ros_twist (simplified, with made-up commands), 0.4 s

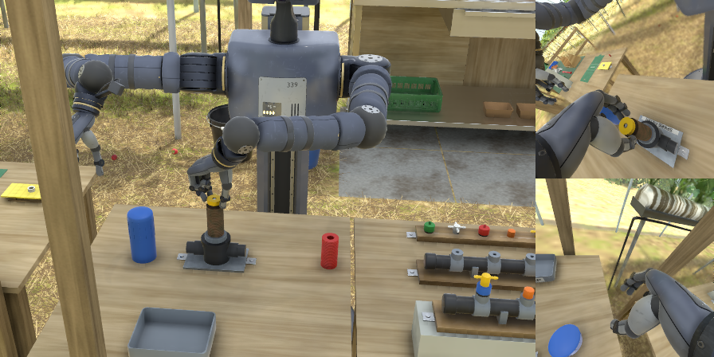R 490 -417 217, 20 24 -95, 77 -64 0, 56, tips 15 12 125, 24 82 125, 6 82 125, -10 40 66, -22 39 60. L 483 -136 165, -1 1 -100, 66 75 0, 36, tips 15 -21 124, 24 -73 125, 6 -73 125, -10 -40 66, -21 -39 60. Base. Camera 1762 42 930, -87 -4 -49, -5 100 0

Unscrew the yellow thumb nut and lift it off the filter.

right_twist: {linear: {x: 0.000, y: 0.000, z: 0.000}, angular: {x: 0.00, y: 0.00, z: 0.00}}
right_gripper: {position: 0.056}
right_thumb: {thumb_x: 0.000, thumb_y: 0.000, thumb_z: 0.000}
right_index: {index_x: 0.000, index_y: 0.000, index_z: 0.000}
right_middle: {middle_x: 0.000, middle_y: 0.000, middle_z: 0.000}
right_ring: {ring_x: 0.000, ring_y: 0.000, ring_z: 0.000}
right_little: {little_x: 0.000, little_y: 0.000, little_z: 0.000}
left_twist: {linear: {x: 0.000, y: -0.001, z: 0.001}, angular: {x: -0.02, y: 0.01, z: -1.10}}
left_gripper: {position: 0.017}
left_thumb: {thumb_x: 0.000, thumb_y: -0.029, thumb_z: 0.000}
left_index: {index_x: 0.000, index_y: 0.025, index_z: 0.000}
left_middle: {middle_x: 0.000, middle_y: 0.029, middle_z: 0.000}
left_ring: {ring_x: 0.000, ring_y: 0.000, ring_z: 0.000}
left_little: {little_x: 0.000, little_y: 0.000, little_z: 0.000}
cmd_vel: {linear: {x: 0.000, y: 0.000}, angular: {z: 0.000}}
